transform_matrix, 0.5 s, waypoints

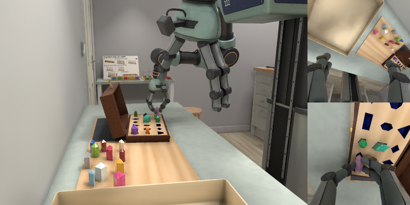R 301 -347 79, 3 -14 -99, 99 13 1, 9, tips 0 -14 145, 12 12 146, -12 12 146. L 363 281 279, 0 -26 -97, 50 -84 22, 126, tips 0 75 145, 12 -74 147, -12 -74 147. Base. Camera 507 722 348, -17 -96 -21, -98 17 0
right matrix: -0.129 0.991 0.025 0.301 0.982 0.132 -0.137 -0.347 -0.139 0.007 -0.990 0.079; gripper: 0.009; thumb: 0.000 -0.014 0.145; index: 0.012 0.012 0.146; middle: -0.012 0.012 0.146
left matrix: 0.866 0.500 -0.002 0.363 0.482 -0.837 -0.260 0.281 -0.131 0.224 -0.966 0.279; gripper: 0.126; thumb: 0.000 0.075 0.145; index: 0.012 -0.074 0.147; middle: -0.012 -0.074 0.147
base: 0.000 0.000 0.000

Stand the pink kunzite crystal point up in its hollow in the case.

right matrix: -0.109 0.993 0.047 0.302 0.983 0.115 -0.142 -0.346 -0.147 0.031 -0.989 0.058; gripper: 0.000; thumb: 0.000 -0.005 0.142; index: 0.012 0.006 0.144; middle: -0.012 0.006 0.144
left matrix: 0.866 0.500 -0.001 0.363 0.482 -0.837 -0.260 0.282 -0.131 0.224 -0.966 0.279
